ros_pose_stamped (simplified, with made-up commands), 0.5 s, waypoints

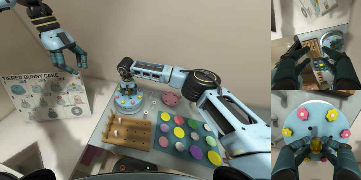R 528 40 110, 12 0 -99, 1 100 0, 30, tips 19 -24 131, 19 23 131, -19 23 131, -19 -23 131. L 444 233 362, -9 -16 -98, 89 -46 0, 29, tips 19 23 131, 19 -22 131, -19 -22 131, -19 23 131. Base. Camera 132 1 578, 66 -1 -75, -1 -100 0
right_pose: {position: {x: 0.5277, y: 0.0401, z: 0.1104}, orientation: {x: 0.004, y: 0.998, z: -0.002, w: 0.062}}
right_gripper: {position: 0.0304}
right_thumb: {thumb_x: 0.0187, thumb_y: -0.0237, thumb_z: 0.1312}
right_index: {index_x: 0.0186, index_y: 0.0229, index_z: 0.1308}
right_middle: {middle_x: -0.0186, middle_y: 0.0229, middle_z: 0.1310}
right_ring: {ring_x: -0.0186, ring_y: -0.0226, ring_z: 0.1311}
left_pose: {position: {x: 0.4436, y: 0.2329, z: 0.3620}, orientation: {x: 0.850, y: 0.519, z: -0.078, w: 0.046}}
left_gripper: {position: 0.0287}
left_thumb: {thumb_x: 0.0186, thumb_y: 0.0226, thumb_z: 0.1312}
left_index: {index_x: 0.0186, index_y: -0.0223, index_z: 0.1310}
left_middle: {middle_x: -0.0186, middle_y: -0.0223, middle_z: 0.1310}
left_ring: {ring_x: -0.0186, ring_y: 0.0227, ring_z: 0.1309}
base: {forward: 0.0000, left: 0.0000, turn_left: 0.000}

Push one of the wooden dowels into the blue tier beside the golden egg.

right_pose: {position: {x: 0.5207, y: 0.0446, z: 0.1535}, orientation: {x: -0.002, y: 0.998, z: -0.001, w: 0.063}}
right_gripper: {position: 0.0355}
right_thumb: {thumb_x: 0.0187, thumb_y: -0.0254, thumb_z: 0.1311}
right_index: {index_x: 0.0186, index_y: 0.0249, index_z: 0.1308}
right_middle: {middle_x: -0.0186, middle_y: 0.0254, middle_z: 0.1310}
right_ring: {ring_x: -0.0186, ring_y: -0.0251, ring_z: 0.1315}
left_pose: {position: {x: 0.4430, y: 0.2329, z: 0.3619}, orientation: {x: 0.852, y: 0.516, z: -0.075, w: 0.045}}
left_gripper: {position: 0.0292}
left_thumb: {thumb_x: 0.0186, thumb_y: 0.0221, thumb_z: 0.1315}
left_index: {index_x: 0.0186, index_y: -0.0227, index_z: 0.1316}
left_middle: {middle_x: -0.0186, middle_y: -0.0227, middle_z: 0.1316}
left_ring: {ring_x: -0.0186, ring_y: 0.0230, ring_z: 0.1318}
base: {forward: 0.0002, left: 0.0001, turn_left: 0.000}
